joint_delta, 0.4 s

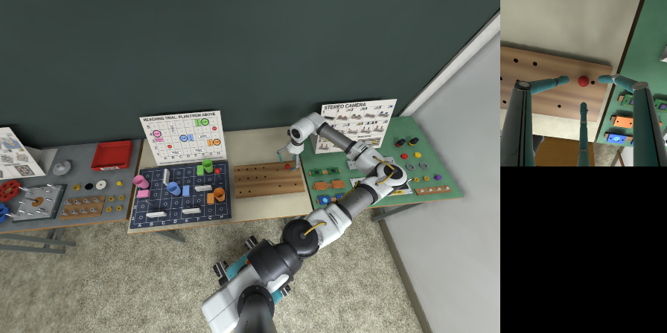R joints 88 99 -91 104 -90 85 -35, 355 -529 87, 0 1 -100, -77 -64 0, 68, tips 0 -40 199, 35 20 199, -35 20 200. Torso joints 343. Base. Head -36 62. Camera 63 -50 1029, 38 -27 -89, -59 -81 0

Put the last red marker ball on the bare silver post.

R493500493499497486502499t500501500i499500500m502499500 B500500500 E501500
